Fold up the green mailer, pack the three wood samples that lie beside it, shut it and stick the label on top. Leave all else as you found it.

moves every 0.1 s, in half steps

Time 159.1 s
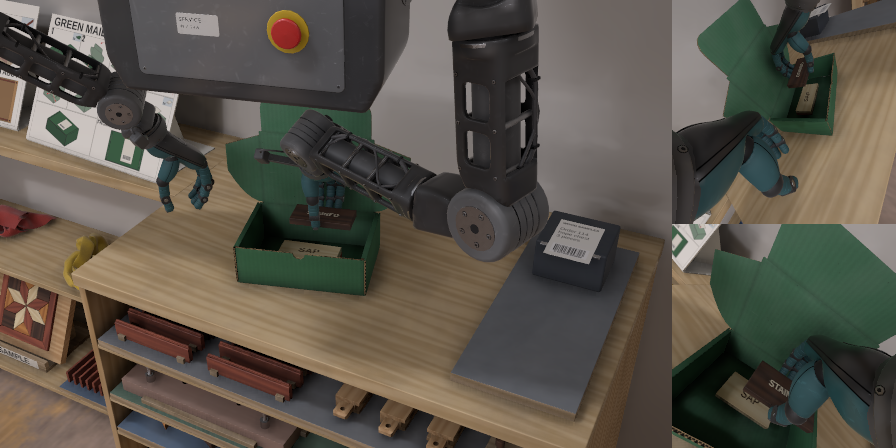C533 R484695566500600500522500598045t514513624i521574625m504574625r488573622e543639477 L425686569487599493414485452036t515479624i521428625m504428625r488426622e341579544

R465562511
R484554502
R498546500
R500536500
R500520500
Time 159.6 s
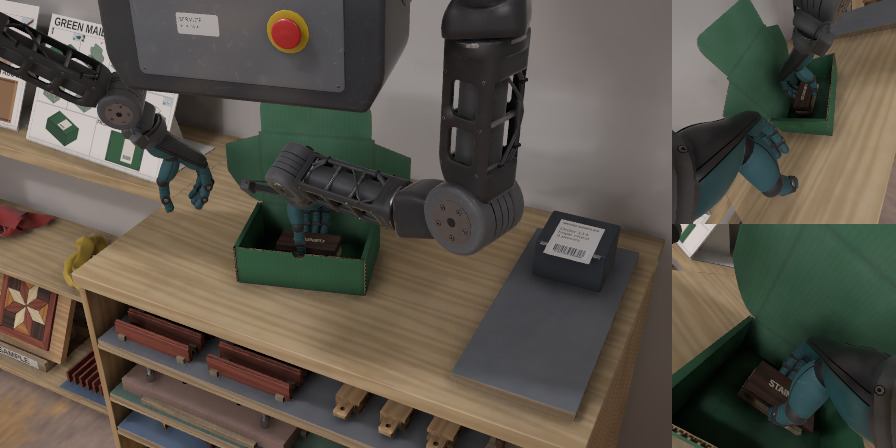C533 R479709567500600500522500598045t514513624i521574625m504574625r488573622e537639481 L425686569487599493414485452036t515479624i521428625m504428625r488426622e341579544

hold
hold
hold
hold
Rt500511499i499494499m500497499 L499498506500508500500
Rt500504500i500498500m500499500r500499500 L498494512500518500500
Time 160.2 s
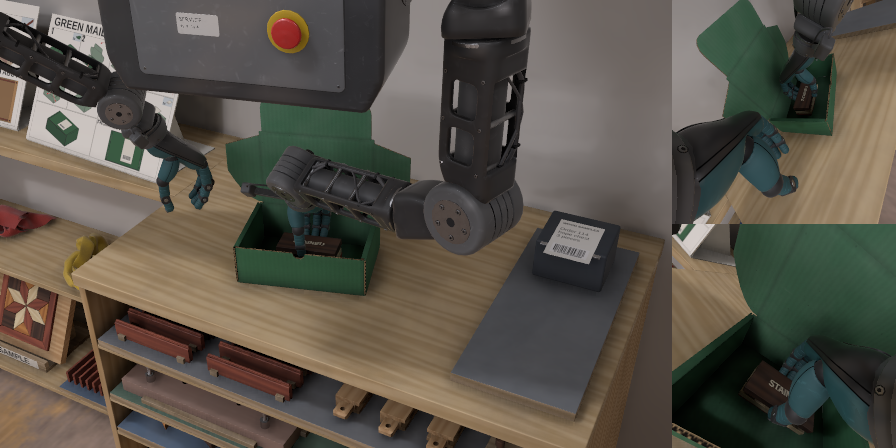C533 R479710567500600500522500598045t514513625i521574625m504574625r488573622e537639481 L425686569487599493413485454036t515479624i521428625m504428625r488426622e341579545

R500500500500498498500t500499500i500501500m500501500r500501500 L496492515500522500500
Rt500499500 L496494513500522500500
Rt500498500i500503500m500503500r500503500 L496494513500522500500
Rt500499500i500501500m500501500r500502500 L496494515500522500500
R500494500t500494500i500509500m500509500r500511500 L496494515500522498500
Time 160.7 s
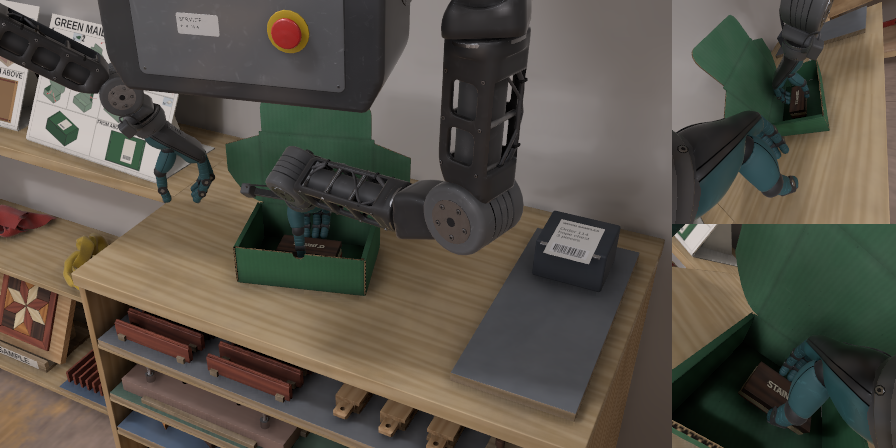C533 R479710567500600500521500598051t514511625i521576626m504576625r488576622e537639481 L424684573485599496405485473036t515479624i521428625m504428625r488426622e342577547

R500484498t500497500 L498494512500522498500
R504464498t500498500i500508500m500508500r500508500 L498494512500522500500
R511446495i500503500 L498494512500522500500
R531440490500496500500t501500500e540496483 L498494512500522500500
R548446484500490500500t501501500i500501500m500499500r500499500e562494480 L498494512500522500500
